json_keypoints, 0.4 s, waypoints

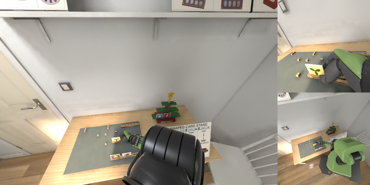R 425 -324 52, 56 43 -71, 62 -79 0, 12, tips 15 28 124, 15 65 125, 6 43 74, -10 40 66. Base. Head -60 39. Camera 93 -75 879, 39 -68 -63, -87 -49 0
{"arm": {"points": [358.1, -376.2, 136.5, 415.5, -311.7, 51.7, 435.0, -336.5, 51.8], "thumb": [14.6, 27.8, 124.1], "index": [15.0, 65.4, 124.8], "middle": [6.5, 43.3, 73.9], "ring": [-10.1, 40.2, 65.9]}, "base": [0.0, 0.0, 0.000], "head": [-1.053, 0.677]}

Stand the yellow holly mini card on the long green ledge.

{"arm": {"points": [359.1, -377.4, 135.5, 416.3, -312.9, 50.6, 435.9, -337.9, 50.7], "thumb": [14.8, 27.6, 124.1], "index": [14.3, 65.7, 124.7], "middle": [6.4, 43.2, 73.9], "ring": [-10.1, 40.2, 66.0]}, "head": [-1.051, 0.677]}
